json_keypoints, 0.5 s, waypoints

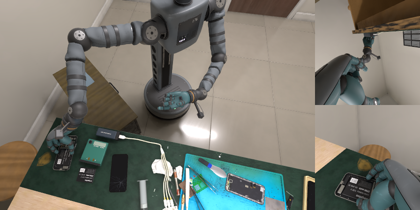R 261 -730 18, 45 -32 -83, -57 -82 0, 33, tips 16 13 124, 15 77 125, 6 45 63, -10 42 56, -22 42 52. L 357 -274 96, 22 -60 77, 48 75 44, 46, tips 15 -5 124, 15 -89 125, 6 -43 74, -10 -40 66, -21 -39 60. Camera 573 -455 677, -38 22 -90, 54 84 -2
{"right": {"points": [206.3, -692.7, 118.5, 275.6, -708.8, 18.3, 245.5, -752.1, 18.4], "thumb": [16.0, 13.3, 124.5], "index": [15.3, 77.4, 125.4], "middle": [6.3, 44.8, 63.0], "ring": [-9.7, 42.5, 56.4], "little": [-21.6, 41.6, 51.5]}, "left": {"points": [330.5, -202.5, 3.6, 373.1, -249.0, 110.9, 341.0, -299.1, 81.5], "thumb": [14.8, -4.7, 124.2], "index": [14.9, -88.7, 125.3], "middle": [6.3, -43.4, 74.2], "ring": [-10.0, -40.4, 66.1], "little": [-21.4, -39.0, 59.7]}}

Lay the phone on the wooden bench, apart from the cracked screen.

{"right": {"points": [206.4, -693.9, 118.5, 271.3, -716.3, 18.2, 249.6, -747.4, 18.3], "thumb": [16.6, 37.0, 120.1], "index": [17.6, 53.1, 119.9], "middle": [6.3, 44.7, 63.5], "ring": [-9.8, 42.4, 56.8], "little": [-21.1, 41.2, 52.0]}, "left": {"points": [330.6, -203.5, 3.2, 373.2, -250.0, 110.6, 341.1, -300.2, 81.0], "thumb": [14.9, -4.4, 124.0], "index": [14.8, -88.5, 125.2], "middle": [6.3, -43.3, 74.0], "ring": [-10.0, -40.2, 65.4], "little": [-21.2, -39.1, 59.7]}}
